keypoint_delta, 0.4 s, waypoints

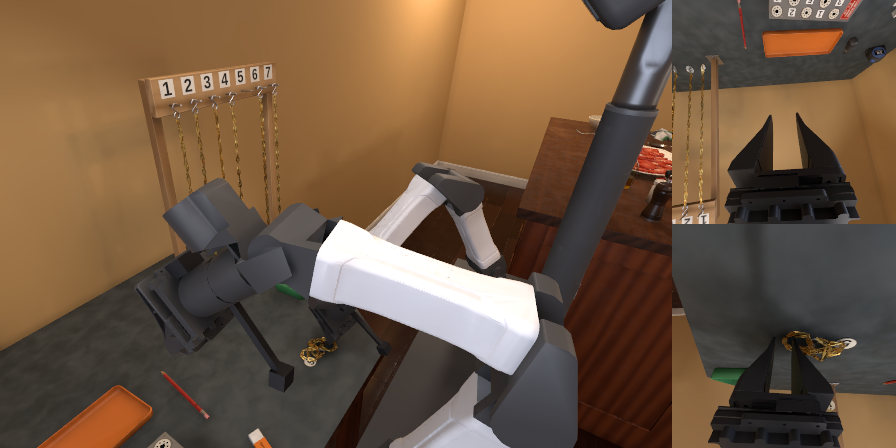R 21 703 661, -36 87 33, -66 1 -75, 23. L -187 386 355, -73 63 26, -37 -4 -93, 32. Camera 1497, 2 50 87, 100 -4 0

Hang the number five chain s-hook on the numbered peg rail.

R500500499489500490507500510 L500500500500500500500500500
